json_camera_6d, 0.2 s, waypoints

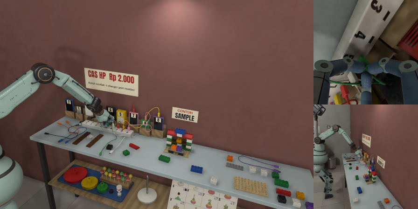R -352 133 1619, 17 55 82, 30 -82 49, 7, tips 0 -11 133, 9 7 132, -9 7 131. Base. Camera 829, 4 -92 -39
{"arm": {"position": [-0.352, 0.133, 1.619], "rotation": [-0.939, -0.160, 0.303, 0.297, -0.822, 0.486], "gripper": 0.007, "thumb": [0.000, -0.011, 0.133], "index": [0.009, 0.007, 0.132], "middle": [-0.009, 0.007, 0.131]}, "base": [0.000, 0.000, 0.000]}

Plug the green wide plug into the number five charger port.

{"arm": {"position": [-0.353, 0.142, 1.624], "rotation": [-0.940, -0.163, 0.301, 0.300, -0.817, 0.492], "gripper": 0.012, "thumb": [0.000, -0.014, 0.133], "index": [0.016, 0.005, 0.135], "middle": [-0.017, 0.006, 0.135]}, "base": [0.000, 0.000, 0.000]}
